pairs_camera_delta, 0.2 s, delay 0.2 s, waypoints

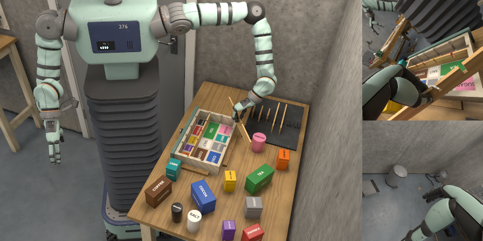R -414 102 1172, -1 74 68, 8 68 -73, 81, tips 13 -10 103, 18 89 104, 3 90 105. L 252 -7 1511, -1 74 67, 94 -22 26, 2, tips 12 -31 105, 17 -43 106, 4 -47 105. Base. Camera 1136, 1 -74 -68

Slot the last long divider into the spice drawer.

R: position x=+0 y=+0 z=+0 rotation rx=+0.0 ry=+0.0 rz=-0.1 | L: position x=-67 y=+16 z=-17 rotation rx=+0.0 ry=+25.1 rz=+22.8 grip=-2 thumb thumb_x=+3 thumb_y=-13 thumb_z=-4 index index_x=+0 index_y=+4 index_z=-2 middle middle_x=+0 middle_y=+2 middle_z=-1 | base forward=+0 left=+0 turn_left=-0.1
